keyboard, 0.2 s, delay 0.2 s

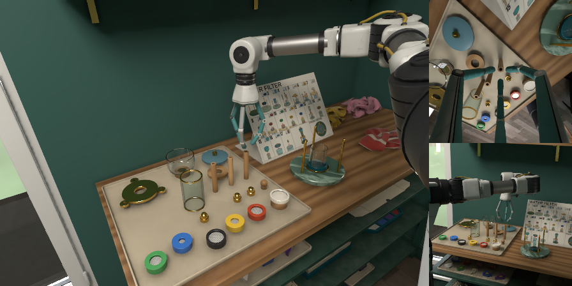R 81 422 788, 0 100 0, 65 0 -76, 29, tips 0 -21 200, 18 11 199, -18 10 199. Base. Camera 575, -3 47 88, 100 6 0

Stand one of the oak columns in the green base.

> f31
